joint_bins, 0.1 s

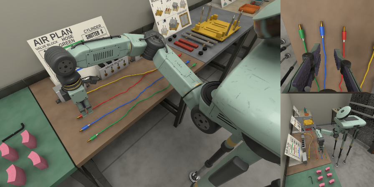R joints 10 110 -76 95 109 -101 6, 606 325 110, 4 -1 -100, 99 -11 4, 30. Torso joints 585. Base. Camera 167 397 608, 51 -44 -74, -68 -74 -2

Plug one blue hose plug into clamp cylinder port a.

124 125 124 126 127 131 126 64 127 128 128 128
